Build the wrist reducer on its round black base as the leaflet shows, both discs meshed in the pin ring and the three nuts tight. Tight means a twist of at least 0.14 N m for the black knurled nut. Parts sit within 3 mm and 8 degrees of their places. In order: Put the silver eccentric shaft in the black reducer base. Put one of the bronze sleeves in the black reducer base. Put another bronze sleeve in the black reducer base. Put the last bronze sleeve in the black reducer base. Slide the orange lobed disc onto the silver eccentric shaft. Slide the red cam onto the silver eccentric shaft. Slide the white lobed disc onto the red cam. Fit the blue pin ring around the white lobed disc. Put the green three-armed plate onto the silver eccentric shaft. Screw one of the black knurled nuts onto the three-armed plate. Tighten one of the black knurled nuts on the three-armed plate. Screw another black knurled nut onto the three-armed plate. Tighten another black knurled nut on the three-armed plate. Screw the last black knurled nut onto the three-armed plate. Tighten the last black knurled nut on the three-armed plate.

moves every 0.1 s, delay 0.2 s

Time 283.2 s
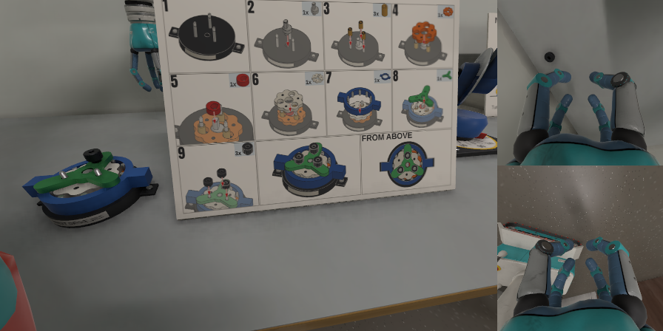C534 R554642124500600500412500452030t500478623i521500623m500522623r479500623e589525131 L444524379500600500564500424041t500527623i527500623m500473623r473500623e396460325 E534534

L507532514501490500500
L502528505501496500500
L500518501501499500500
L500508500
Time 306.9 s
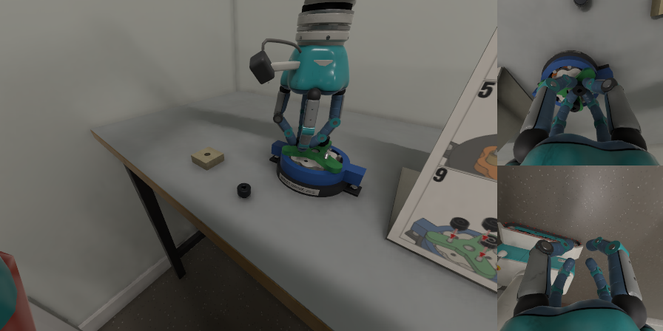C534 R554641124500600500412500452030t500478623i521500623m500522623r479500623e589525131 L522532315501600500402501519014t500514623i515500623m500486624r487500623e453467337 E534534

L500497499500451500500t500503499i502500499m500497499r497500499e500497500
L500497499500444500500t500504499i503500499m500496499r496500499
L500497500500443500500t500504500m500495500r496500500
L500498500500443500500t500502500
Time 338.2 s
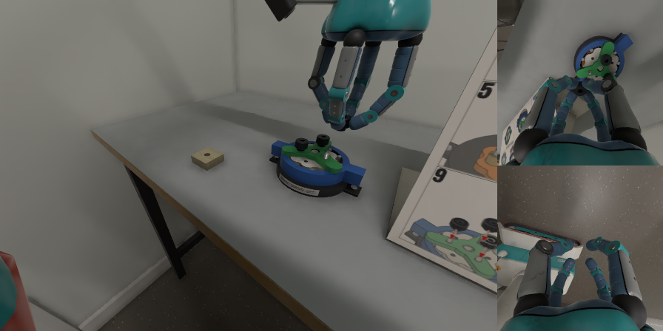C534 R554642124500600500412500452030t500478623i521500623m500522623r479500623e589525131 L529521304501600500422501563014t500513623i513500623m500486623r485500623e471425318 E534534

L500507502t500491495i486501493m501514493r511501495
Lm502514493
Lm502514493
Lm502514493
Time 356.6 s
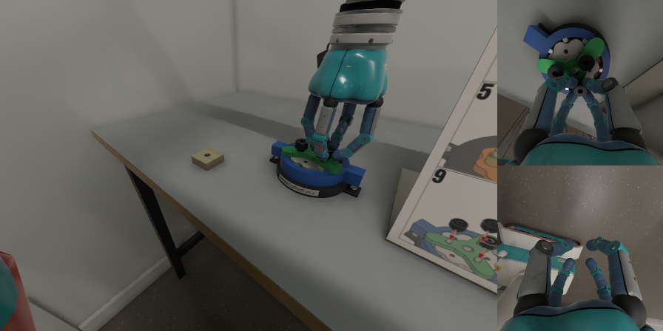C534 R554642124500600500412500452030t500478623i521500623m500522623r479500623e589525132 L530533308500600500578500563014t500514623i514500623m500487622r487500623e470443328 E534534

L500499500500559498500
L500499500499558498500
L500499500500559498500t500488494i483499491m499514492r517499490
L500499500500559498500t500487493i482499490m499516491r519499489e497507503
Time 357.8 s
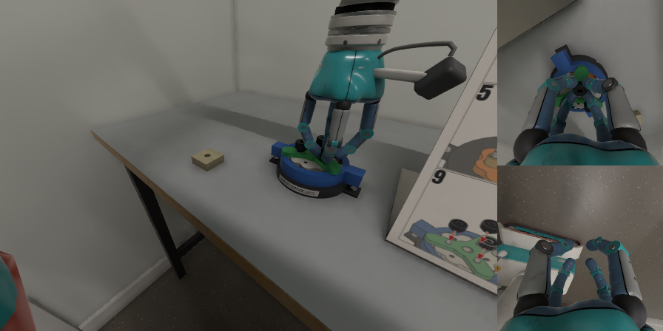C534 R554642124500600500412500452030t500478623i521500623m500522623r479500623e589525132 L530534308502600499457500410014t500514623i514500623m500487623r487500623e466452332 E534534

L499499499500558501500i481498490m498515492r519498489
L499499499500554501500i481498489m498516491r519498489
L499499499500534500500i481498489m498516491r519498489
L499499499500512500500i481498489m498516491r519498489
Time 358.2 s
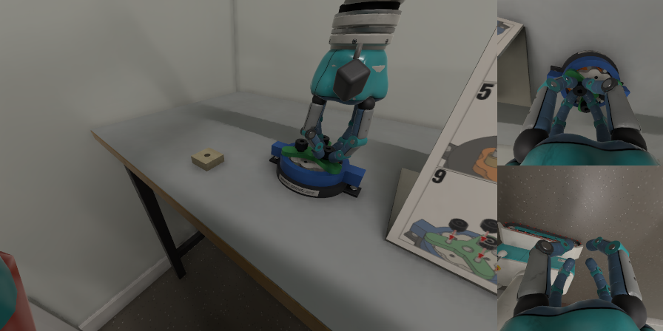C534 R554642124500600500412499452030t500478623i521500623m500522623r479500623e589525132 L530533308500600500403501477014t500514623i514500623m500486623r487500623e466454332 E534534

Li481498490m498516491r519498489
Li482498490m498516491r519498489
L499499499500498500500t500490495i486498493m498512494r514498492
L499499499500494500500t500497498i495499498m499504498r505499498
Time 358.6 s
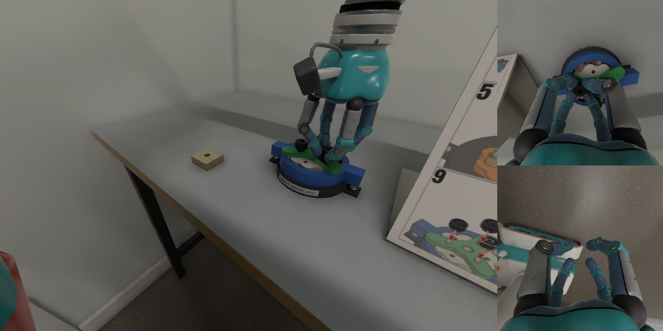C534 R554642124500600500412500452030t500478623i521500623m500522623r479500623e589525131 L530533308500600500400500508014t500514623i514500623m500486623r487500623e466455333 E534534

L499499499500486500500t500501500i501500500m500499500r499500500
L499498499500468500500t500502500i502500500m500498500r498500500
L499498499500451500500t500503500i503500500m500497500r497500500e502494498
L500497500500443499500t500504500i504500500m500497500r497500500
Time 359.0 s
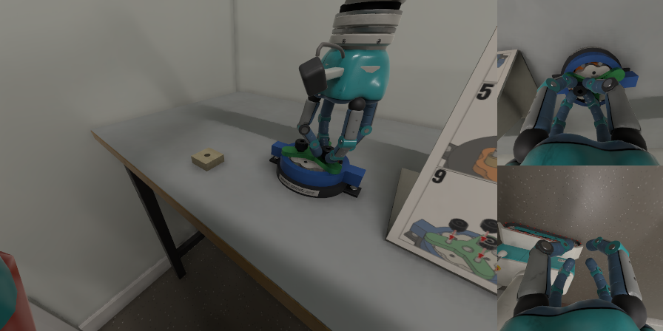C534 R554642124500600500412500452030t500478623i521500623m500522623r479500623e589525131 L530533308500600500400500498016t500515623i515500624m500485623r485500624e466455333 E534534

L500497501499442499500i504500500m500496499r496500499
L500498501498442499500t500503500m500497500
L500498500498443499500e499494499
L499498499498442499500
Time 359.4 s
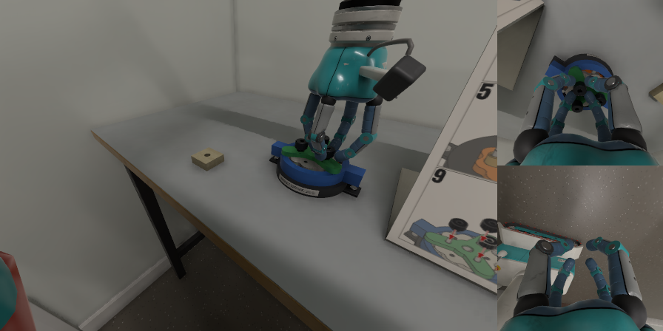C534 R554642124500600500412500452030t500478623i521500623m500522623r479500623e589525132 L530533308501600500433500426024t500519623i519500623m500481623r482500624e466453332 E534534

L499498500498442500500
L500499500498442501500
L500499500499442501500e505492496
L500499500499443502500
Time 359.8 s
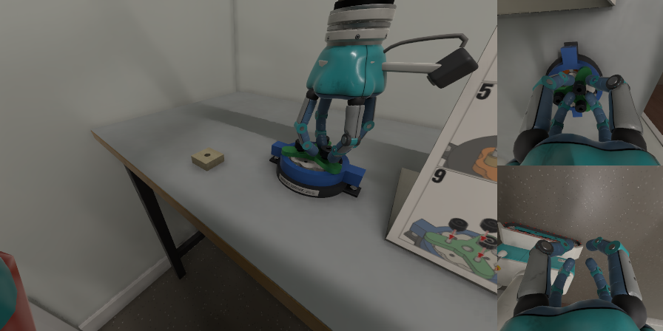C534 R554642124500600500412500452030t500478623i521500623m500522623r479500623e589525132 L530532308503600498514497401027t500520623i520500623m500480623r480500623e465450332 E534534

L500498499500442502500
L500499499500442502500
L500499500500442501500e506489494
L500499500501442501500
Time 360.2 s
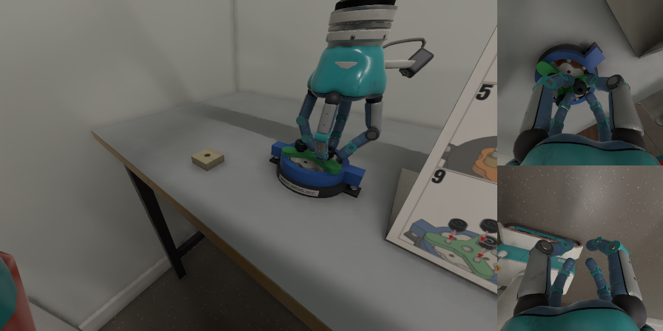C534 R554642124500600500412500452030t500478623i521500623m500522623r479500623e589525132 L530533308502600499585497448027t500520623i520500623m500480623r480500623e467447331 E534534

L500498499501442502500
L500499500500443501500
L500499500500442500500
L500498500500442500500
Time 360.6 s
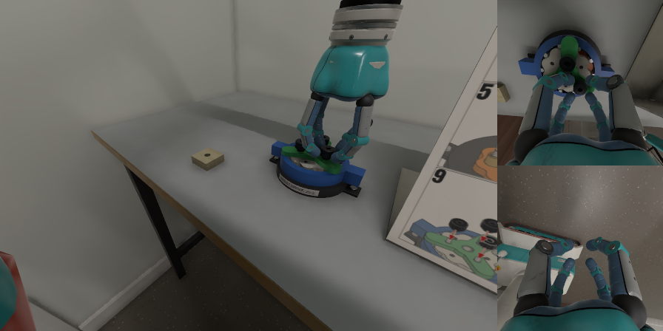C534 R554642124500600500412500452030t500478623i521500623m500522623r479500623e589525132 L530533308501600500594499533027t500520623i520500623m500480623r480500623e470443328 E534534

L500498499500442500500
L500499499500442500500e506488492
L500500499500442500500
L500500500501442500500
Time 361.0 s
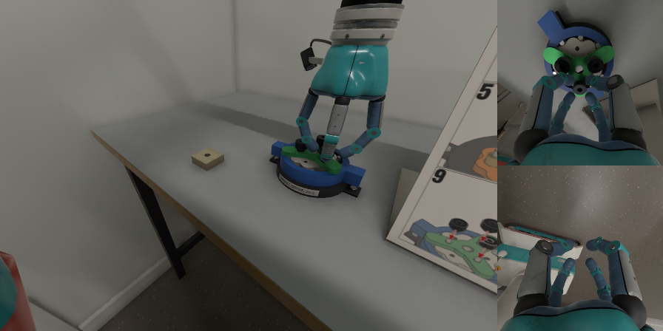C534 R554642124500600500412500452030t500478623i521500623m500522623r479500623e589525132 L530533308500600500535500594027t500520623i520500623m500480623r480500623e471440326 E534534

L499500500500443500500
L499500500500443500500
L500500500500447500500
L500499500500466500500
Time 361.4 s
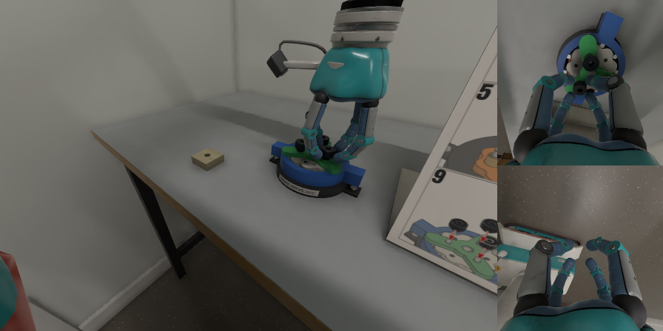C534 R554642124500600500412500452030t500478623i521500623m500522623r479500623e589525132 L530533308500600500450500586027t500520623i520500623m500480623r480500623e474434322 E534534

L500499500
hold
hold
Lt500496500i495500500m500504500r504500500
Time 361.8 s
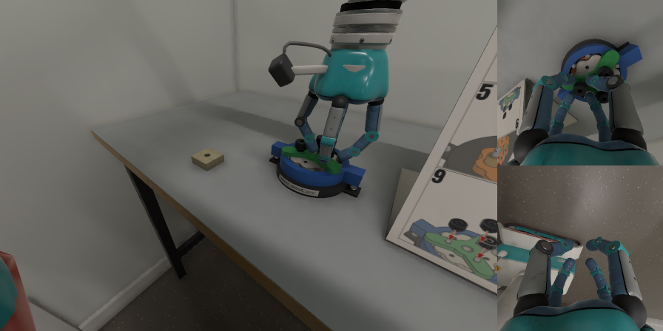C534 R554642124500600500412500452030t500478623i521500623m500522623r479500623e589525132 L530533308500600500413500550027t500520623i520500623m500480623r480500623e477432319 E534534

Lm500505500
Lt500495500i494500500m500505500r505500500
Lt500496500i494500500m500506500r505500500
Lt500496500i499500499m500506500r505500500
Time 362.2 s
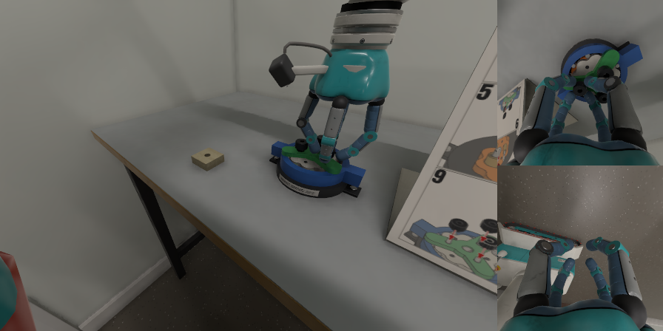C534 R554642124500600500412500452030t500478623i521500623m500522623r479500623e589525132 L530534308500600500414500550020t500517623i517500624m500483623r482500623e477432319 E534534

Lt500501500m500501500r505500500
Lt500496498i491500496m500507496r506500497
Lt500491495i485500493m500513492r511500493
L499499499500504500500i484500493m500514493r512500493
L499499500500524500500m500513493
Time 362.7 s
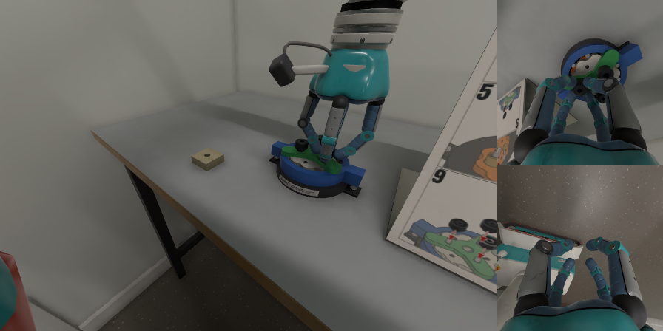C534 R554642124500600500412500452030t500478623i521500623m500522623r479500623e589525132 L530533308500600500414500551015t500515623i515500623m500486623r486500623e477432319 E534534

L499499500500547500500
L499499500500557500500i486500493
L499499500500558500500t500491496i485500493r513500493
L500499500500558500500t500490495i484500492m500515492r515500492
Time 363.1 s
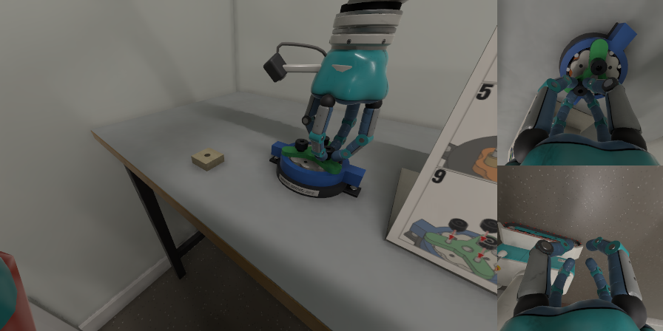C534 R554642124500600500412500452030t500478623i521500623m500522623r479500623e589525132 L530534308500600500447500585014t500514623i514500623m500487623r486500623e475434321 E534534

L500499500500558500500t500489494i482500490m500517490r517500490e496509506
L500499500500560500500t500488493i481500489
L500499500500560500500t500488494
L500499500500559500500
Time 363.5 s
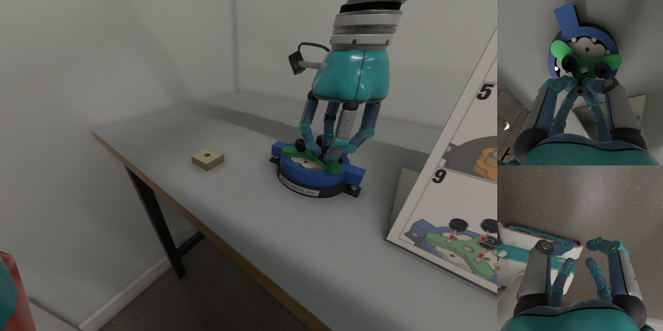C534 R554642124500600500412500452030t500478623i521500623m500522623r479500623e589525132 L530534308500600500532500595014t500514623i514500623m500487623r486500623e472439325 E534534

L500499500500559499500
L500499500500559499500e495508505
L500499500499558499500
L500499500499559499500
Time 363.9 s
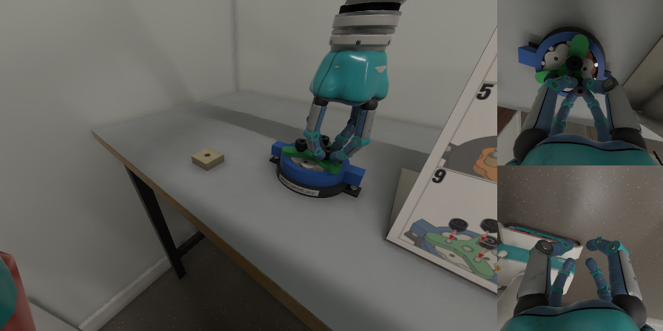C534 R554642124500600500412500452030t500478623i521500623m500522623r479500623e589525132 L530534308501600500594499533014t500514623i514500623m500487623r486500622e470444328 E534534

L500499500500559498500e494508505
L499499500500559497500
L500499500500559498500
L500499499501559499500e498505502
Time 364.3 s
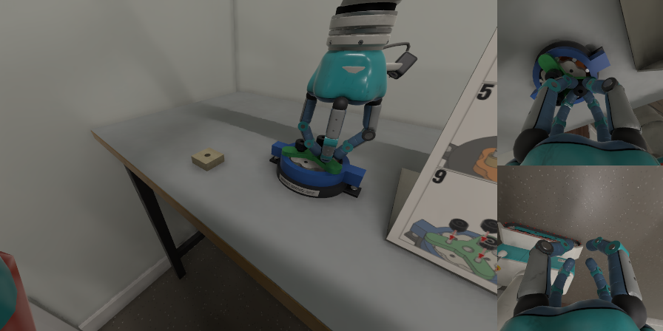C534 R554642124500600500412500452030t500478623i521500623m500522623r479500623e589525131 L530534308503600499585497447014t500514623i514500623m500487623r486500622e467448330 E534534

L500499499501559499500t500489494i483501491m500515492r515501492
L500499499501558499500t500488493i482501490m500517490r517501490
L500499499502558500500i482501490r517501490
L500499499502559500500i481501490e502503500
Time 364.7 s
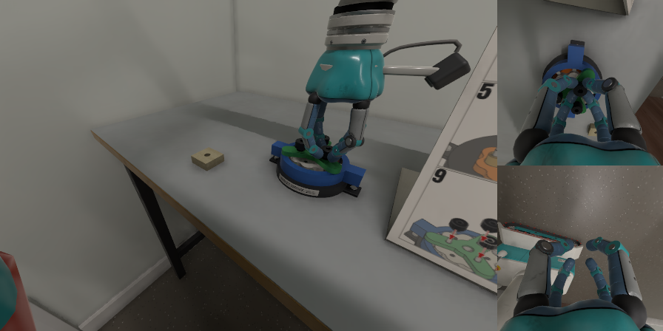C534 R554642124500600500412500452030t500478623i521500623m500522623r479500623e589525131 L530533308503600498512498401014t500514623i514500623m500487623r486500623e466450332 E534534

L500499499502559501500t500490495i484501492m500515492r514501492
L499499499502559501500t500491496i486501493m500513494r513501494
L499499499501560501500t500490495i484501491m500515492r514501492
L499499499500560501500t500489494i482501490m500517490r516501491e501503500
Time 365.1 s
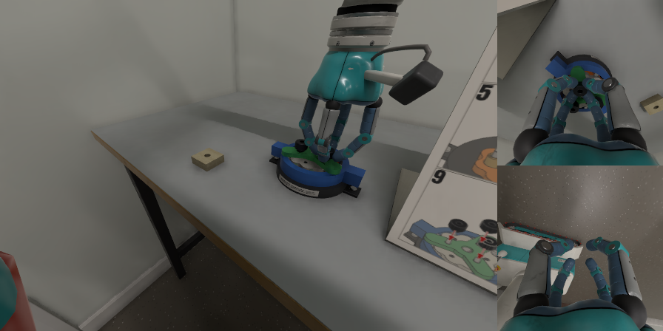C534 R554642124500600500412500452030t500478623i521500623m500522623r479500623e589525132 L530534308501600500430501428014t500514623i514500623m500487623r486500622e466453332 E534534

L499499499500554501500t500488494i481501490m500518490r517501490
L499499499501534500500i482501490r517501490
L499499500500512500500i482501490r517501490
hold
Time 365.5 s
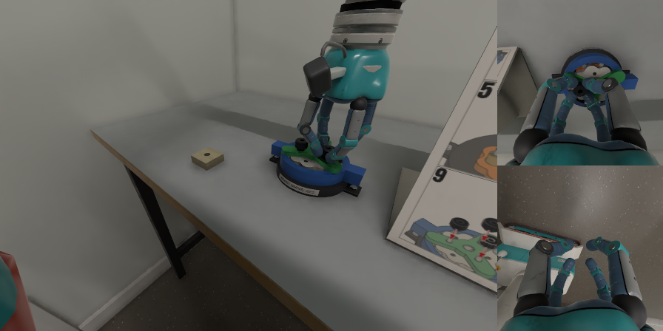C534 R554642124500600500412499452030t500478623i521500623m500522623r479500623e589525131 L530533308500600500400500503014t500514623i514500623m500487623r486500623e466454332 E534534

hold
L499499499500494500500t500491495i486501493m500514493r513501493
L499499499500485500500t500497499i495500498m500505498r505500498
L499498500500468500500t500501500i501500500m500499500r499500500
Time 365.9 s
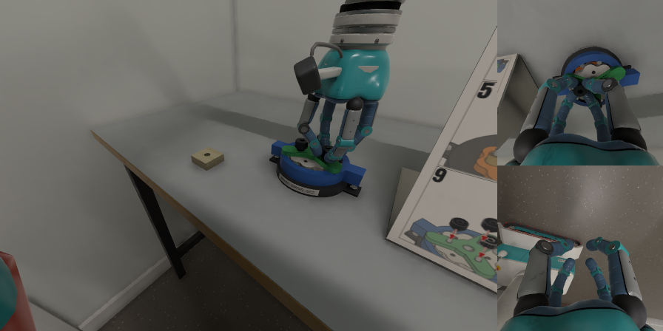C534 R554642124500600500412500452030t500478623i521500623m500522623r479500623e589525131 L530533308500600500400500506014t500514623i514500623m500486623r486500622e466455333 E534534

L499497500500452500500t500502500i502500500m500498500r498500500
L499497500500445499500t500503500i503500500m500497500r497500500e499493499
L500497500499444499500t500504500i504500500m500497500r496500500
L500498500499444499500m500497500r497500500
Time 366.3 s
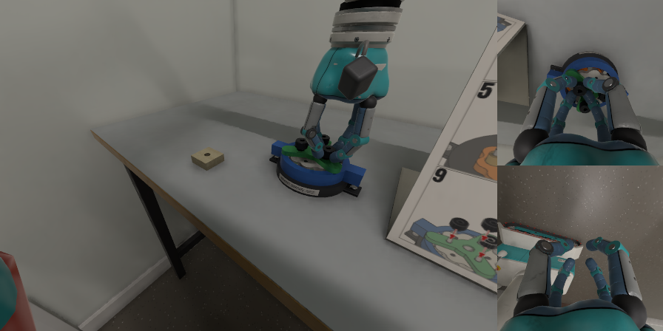C534 R554642124500600500412500452030t500478623i521500623m500522623r479500623e589525131 L530533308501600500412500453019t500516623i516500624m500483624r484500623e466454332 E534534

L500499500499444499500i503500500
L500498500498443499500t500501500r499500500e499494499
L500498500498443500500r499500500
L499499500498444501500
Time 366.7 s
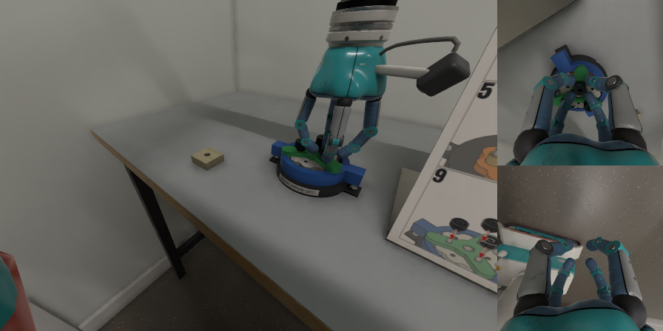C534 R554642124500600500412500452030t500478623i521500623m500522623r479500623e589525131 L530533308503600499478499403025t500519623i520500624m500481624r481500623e465452332 E534534

L500499499498444501500
L500498499499444501500e504491496
L500499499500444501500
L500499499500443502500
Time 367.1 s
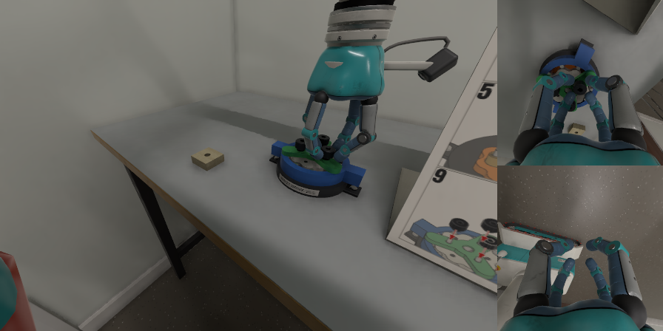C534 R554642124500600500412500452030t500478623i521500623m500522623r479500623e589525131 L530533308503600498559496419026t500520623i520500624m500480624r480500623e466450332 E534534

L500499500500444502500
L500499500500444502500e506491495
L500498500501443501500
L500499500501444501500
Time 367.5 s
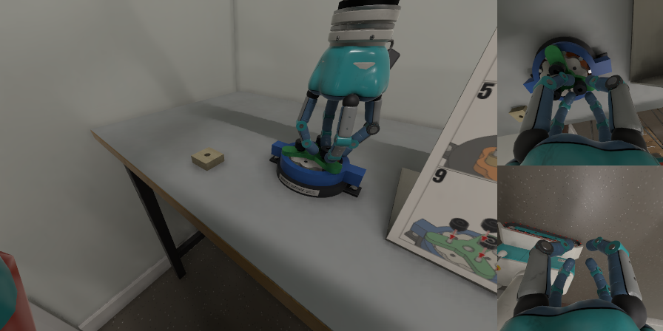C534 R554642124500600500412500452030t500478623i521500623m500522623r479500623e589525131 L530533308501600499600499492026t500520623i520500623m500481624r480500623e468446330 E534534

L500499499500444501500
L500499500500443500500e506490493
L499499500501443500500
L499500499500444500500
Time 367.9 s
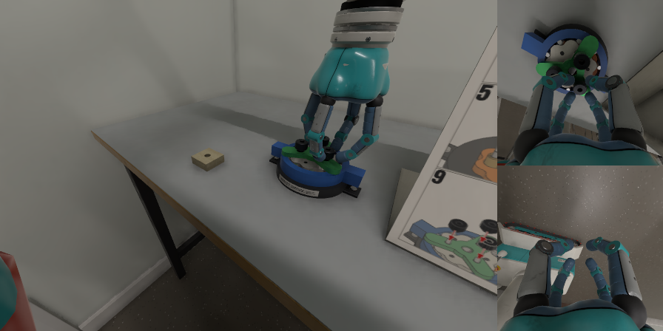C534 R554642124500600500412500452030t500478623i521500623m500522623r479500623e589525132 L530533308500600500571500570026t500520623i520500624m500481624r480500623e470442327 E534534

L500500499500445499500
L500500500500444500500
L500500500500447500500
L500500500500467500500
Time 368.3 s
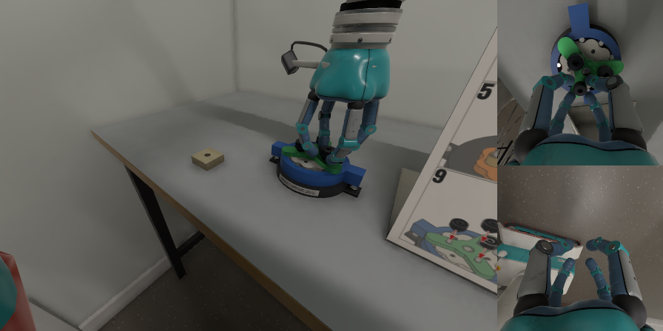C534 R554642124500600500412500452030t500478623i521500623m500522623r479500623e589525131 L530533308501600501494499600026t500520623i520500624m500481624r480500623e473438324 E534534

L500499500500489500500
L500499500
hold
Lt500496500i495500499m500505499r503500500
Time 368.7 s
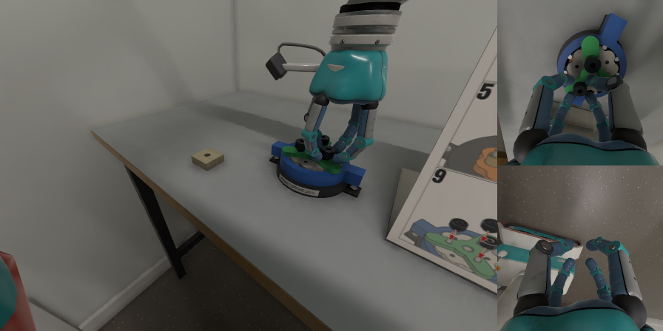C534 R554642124500600500412500452030t500478623i521500623m500522623r479500623e589525131 L530534308500600500455500589026t500520623i520500624m500481624r480500623e474435322 E534534

Lt500495500i494500499m500506499r504500500
Lt500495500i494500500m500506500r504500500
Lt500495500i495500500m500505500r504500500
Lt500500499i501500500m500499500r505500500
Lt500500499m500499499r505500500
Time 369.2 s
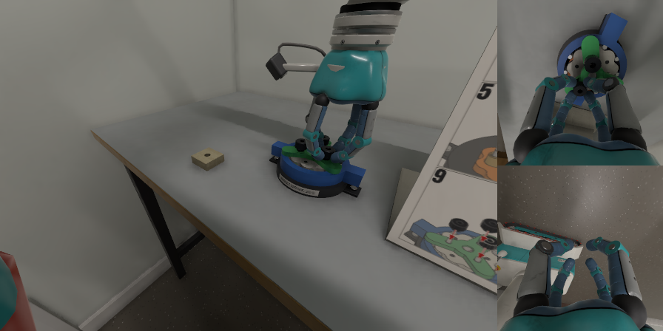C534 R554642124500600500412500452030t500478623i521500623m500522623r479500623e589525131 L530534308500600500455500589017t500516623i516500623m500485623r483500623e474435322 E534534

Lt500494497i492500496m500508496r506500497
Lt500490496i485500493m500515493r510500494
L499499499500503500500i486500494m500513494
L499499500500522500500t500491496i486500494m500514494r511500494
L500499500500543500500
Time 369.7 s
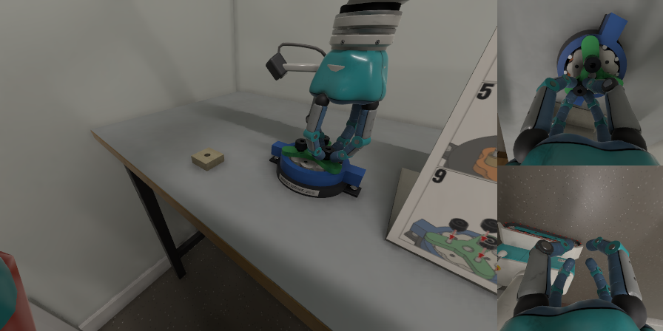C534 R554642124500600500412500452030t500478623i521500623m500522623r479500623e589525131 L530534308500600500456500590014t500514623i515500623m500486623r486500623e474435322 E534534

L500499500500552500500
L500499500500554500500i486500493e497508505
L499499500500554500500
L499499500500554500500
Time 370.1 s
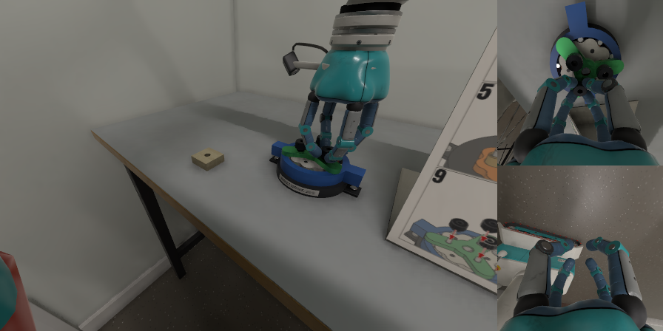C534 R554642124500600500412500452030t500478623i521500623m500522623r479500623e589525131 L530534308500600500518500598014t500514623i514500623m500486623r486500623e472439325 E534534

L500499500500555500500
L500499500500554500500t500490495m500515492r513500493
L500499500500554499500t500491496m500514493r512500494
L499499500499554499500e495506504
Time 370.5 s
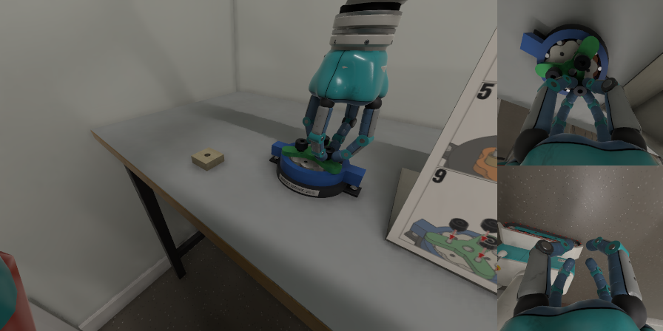C534 R554642124500600500412500452030t500478623i521500623m500522623r479500623e589525131 L530534308500600500584500553014t500514623i514500623m500486623r486500623e471443327 E534534

L499499500499554499500t500490495m501515492r513500493
L500499500500554498500t500490495m501513493r512500494
L500499500500554498500m501513493
L500499500500554498500m501513493
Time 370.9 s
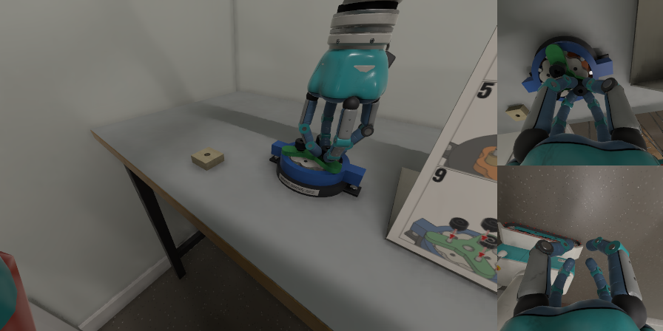C534 R554642124500600500412500452030t500478623i521500623m500522623r479500623e589525131 L530533308501600499597498475014t500514623i514500623m500487623r486500623e468446330 E534534

L500499500500554498500m501513493r512501494e496505503
L500500499501554498500i487501493m501513493r512501494
L500499499501554499500i487501493m501513493r512501494
L500499499501550500500i487501493m501514493r512501494
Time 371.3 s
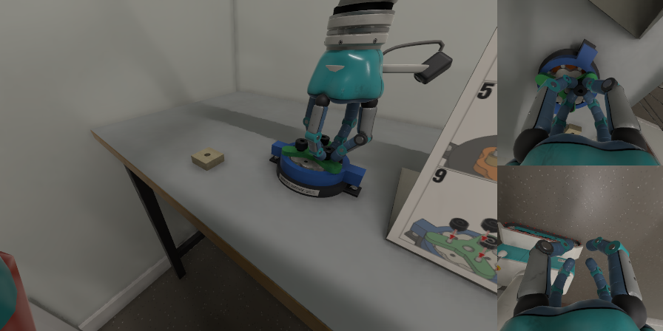C534 R554642124500600500412500452030t500478623i521500623m500522623r479500623e589525131 L530534308503600498547497412014t500514623i514500623m500487623r486500623e466449331 E534534

L500499499501531500500t500491496i486501493m501514493r512501494
L499499499501511500500i487501494m501514493r511501494
L499499499500502500500t500490495i485501493m501516492r513501493
Lt500488494i483501491m501518490r515501492
